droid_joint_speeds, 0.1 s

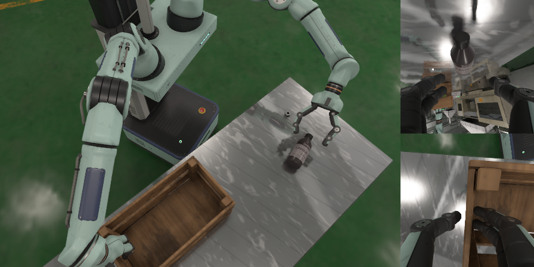R joints 38 45 -39 58 -3 79 -162, 417 -820 922, 0 0 -100, 33 94 0, 24, tips 0 -24 177, 15 22 178, -15 22 178. L joints 1 78 15 44 6 67 145, 795 -82 896, 5 -82 -57, 99 -1 10, 94, tips 0 59 177, 15 -57 178, -15 -57 178. Torso joints 523. Camera 678 -734 1889, -23 39 -89, 86 51 0

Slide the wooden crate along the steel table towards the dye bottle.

[0.01, 0.01, 0.00, -0.02, 0.00, 0.02, 0.00, 0.85, 0.000, 0.000, 0.000, 0.000, 0.000, 0.000, 0.000, 0.000, 0.000, -0.01, 0.11, -0.01, -0.10, 0.00, -0.01, -0.02, 0.40, 0.000, -0.028, 0.000, 0.000, 0.020, 0.000, 0.000, 0.022, 0.000, -0.002]
